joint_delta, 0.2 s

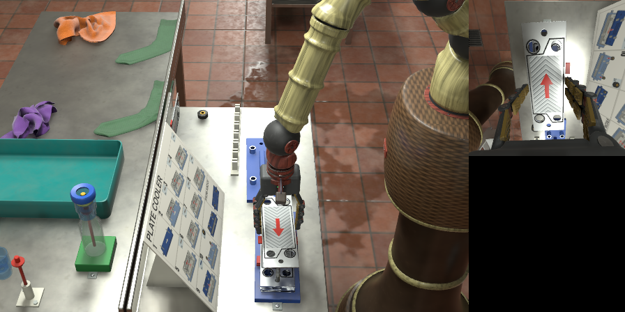R joints -35 46 4 107 -1 23 120, 489 325 976, 0 -1 -100, 99 11 0, 83. Torso joints 419. Base. Camera 467 1456 2160, 9 -76 -65, -99 -10 -1

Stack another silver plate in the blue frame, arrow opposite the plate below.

R501503503499505491521489 B500500500
